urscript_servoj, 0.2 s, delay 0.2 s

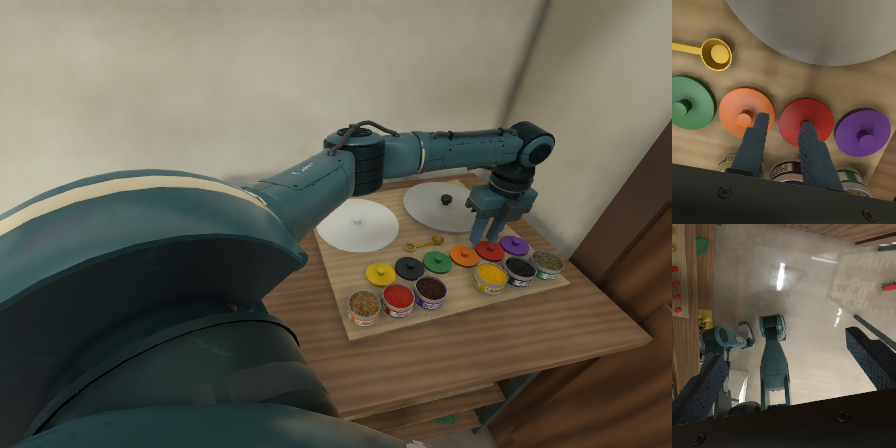R joints 103 62 -76 125 110 -107 66, 338 -239 251, 0 0 -100, 1 -100 0, 110. L joints 78 32 -79 56 79 -90 91, 599 276 53, -2 1 -100, 93 -38 -2, 29. Torso joints 347. Base. Head 55 40. Camera 78 70 484, 43 63 -65, 82 -57 0
servoj([1.8046, 1.0741, -1.3287, 2.1745, 1.9277, -1.8721, 1.1601]) # right
rq_move(0) # right
servoj([1.3698, 0.5520, -1.3724, 0.9757, 1.3740, -1.5724, 1.5904]) # left
rq_move(188) # left
set_torso([0.347])
set_base([0.000, 0.000, 0.0000])
set_head([0.9667, 0.7040])

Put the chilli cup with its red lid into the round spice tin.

servoj([1.8040, 1.0747, -1.3288, 2.1752, 1.9278, -1.8712, 1.1602]) # right
servoj([1.3815, 0.4435, -1.3854, 0.8088, 1.3674, -1.5407, 1.5349]) # left
